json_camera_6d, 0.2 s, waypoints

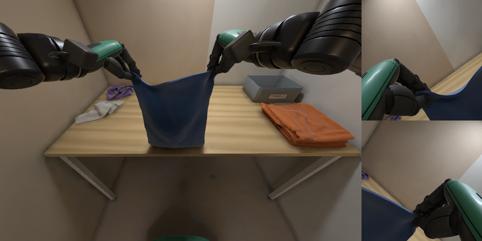R 90 -139 335, -20 25 95, -28 -94 20, 0, tips 16 43 123, 23 52 126, 5 47 125, -13 47 122, -28 49 109. L -133 -127 348, 30 27 92, -20 96 -21, 0, tips 17 -42 125, 23 -53 127, 6 -50 126, -13 -47 122, -28 -49 110. Base. Head 0 34. Camera 508, 0 -75 -66
{"right": {"position": [0.090, -0.139, 0.335], "rotation": [-0.941, 0.224, -0.256, -0.277, -0.941, 0.196], "gripper": 0.000, "thumb": [0.016, 0.043, 0.123], "index": [0.023, 0.052, 0.126], "middle": [0.005, 0.047, 0.125], "ring": [-0.013, 0.047, 0.122], "little": [-0.028, 0.049, 0.109]}, "left": {"position": [-0.133, -0.127, 0.348], "rotation": [0.932, 0.124, -0.340, -0.204, 0.956, -0.212], "gripper": 0.000, "thumb": [0.017, -0.042, 0.125], "index": [0.023, -0.053, 0.127], "middle": [0.006, -0.050, 0.126], "ring": [-0.013, -0.047, 0.122], "little": [-0.028, -0.049, 0.110]}, "base": [0.000, 0.000, 0.000], "head": [0.001, 0.602]}

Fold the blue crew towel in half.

{"right": {"position": [0.090, -0.140, 0.334], "rotation": [-0.941, 0.222, -0.255, -0.276, -0.941, 0.196], "gripper": 0.001, "thumb": [0.022, 0.081, 0.099], "index": [0.018, 0.024, 0.112], "middle": [0.005, 0.036, 0.118], "ring": [-0.013, 0.047, 0.122], "little": [-0.028, 0.050, 0.109]}, "left": {"position": [-0.133, -0.127, 0.348], "rotation": [0.933, 0.129, -0.336, -0.207, 0.956, -0.209], "gripper": 0.000, "thumb": [0.022, -0.085, 0.098], "index": [0.018, -0.024, 0.112], "middle": [0.006, -0.037, 0.118], "ring": [-0.013, -0.047, 0.122], "little": [-0.028, -0.050, 0.110]}, "base": [0.000, 0.000, 0.000], "head": [0.001, 0.600]}
